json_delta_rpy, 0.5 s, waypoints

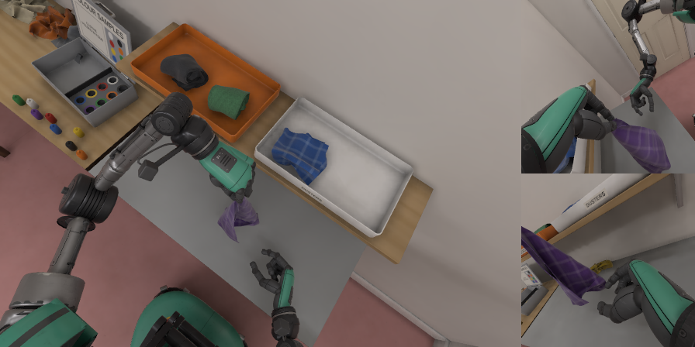R 442 -17 202, 13 91 -40, 99 -13 2, 16, tips 15 25 124, 15 68 125, 6 43 74, -10 40 66, -21 39 60. L 486 103 404, 1 -24 -97, -7 97 -24, 0, tips 15 -39 125, 17 -52 126, 6 -45 63, -10 -43 56, -22 -42 51. Base. Camera 322 3 978, 38 15 -91, 58 -81 11

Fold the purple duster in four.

{"right": {"position": {"x": -1.9, "y": 23.2, "z": 2.0}, "rotation": {"roll": 1.4, "pitch": 0.5, "yaw": -2.7}, "thumb": {"thumb_x": 0.4, "thumb_y": -0.4, "thumb_z": 0.4}, "index": {"index_x": -0.3, "index_y": 0.6, "index_z": -0.3}, "middle": {"middle_x": -0.1, "middle_y": 0.0, "middle_z": 0.0}, "ring": {"ring_x": -0.2, "ring_y": -0.2, "ring_z": -0.1}, "little": {"little_x": 0.1, "little_y": -0.3, "little_z": 0.2}}, "left": {"position": {"x": 8.4, "y": -1.4, "z": 0.0}, "rotation": {"roll": -0.1, "pitch": -0.2, "yaw": 0.3}, "thumb": {"thumb_x": 2.8, "thumb_y": -31.0, "thumb_z": -14.7}, "index": {"index_x": 6.0, "index_y": 31.1, "index_z": -15.7}, "middle": {"middle_x": 0.0, "middle_y": 0.8, "middle_z": 0.6}, "ring": {"ring_x": -0.1, "ring_y": -0.1, "ring_z": -0.1}, "little": {"little_x": 0.4, "little_y": -0.1, "little_z": 0.1}}, "base": {"forward": 0.0, "left": 0.6, "turn_left": 0.0}}
